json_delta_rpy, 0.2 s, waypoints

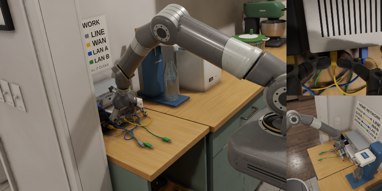R 793 9 24, 26 -10 -96, -8 -99 8, 10, tips 0 -19 158, 30 105 171, 0 15 160, -30 106 170. Base. Camera -203 773 662, 68 -62 -38, -70 -71 -10

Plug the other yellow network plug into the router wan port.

{"arm": {"position": {"x": -4.2, "y": -0.2, "z": -1.1}, "rotation": {"roll": 0.3, "pitch": -0.6, "yaw": 1.0}, "grip": 0.12, "thumb": {"thumb_x": 0.0, "thumb_y": -4.0, "thumb_z": 0.0}, "index": {"index_x": 0.0, "index_y": 16.0, "index_z": -11.0}, "middle": {"middle_x": 0.0, "middle_y": 6.0, "middle_z": 0.0}, "ring": {"ring_x": 0.0, "ring_y": 15.0, "ring_z": -11.0}}, "base": {"forward": -0.4, "left": 0.0, "turn_left": 0.0}}
